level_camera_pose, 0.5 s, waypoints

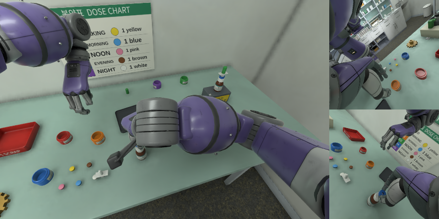R -82 370 208, 1 100 0, -58 1 81, 7, tips 15 31 124, 15 61 125, 7 45 63, -10 43 56. L -260 321 316, 0 100 0, -11 0 99, 30, tips 15 -24 124, 24 -69 126, 6 -69 125, -10 -40 66. Base. Head -16 47. Camera 1321, 0 73 68, 100 0 0
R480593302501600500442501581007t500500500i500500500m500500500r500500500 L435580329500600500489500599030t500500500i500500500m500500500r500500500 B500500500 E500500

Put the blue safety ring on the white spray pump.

R480594302501600500442501581000t501514496i502487496r500499501 Lr500499499
